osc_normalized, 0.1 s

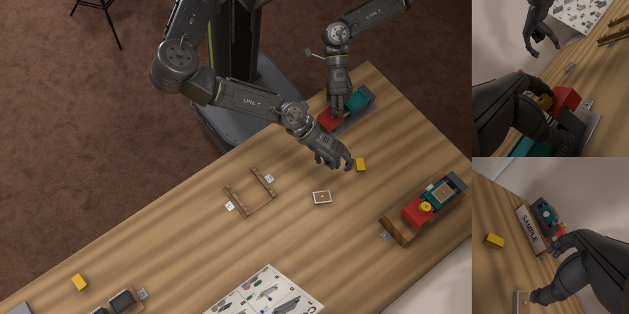R 608 -204 925, 36 0 -93, 80 51 31, 62, tips 12 2 105, 20 76 105, 5 76 105, -9 34 55, -18 32 50. L 463 -65 877, 29 -17 -94, -81 47 -34, 60, tips 13 -5 105, 20 -75 105, 4 -80 106, -8 -34 55, -18 -33 50. Base. Camera 789 -659 1955, -31 23 -92, 59 80 0

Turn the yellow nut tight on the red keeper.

[-0.002, -0.003, 0.001, 0.000, 0.000, 0.000, -0.54, 0.000, 0.000, 0.000, 0.000, 0.000, 0.000, 0.000, 0.000, 0.000, 0.000, 0.000, 0.000, 0.000, 0.000, 0.000, -0.027, 0.010, -0.001, 0.000, 0.000, 0.000, -0.13, 0.000, 0.000, 0.000, 0.000, 0.000, 0.000, 0.006, 0.007, -0.005, 0.000, 0.000, 0.000, 0.000, 0.000, 0.000, 0.000, 0.000, 0.000]
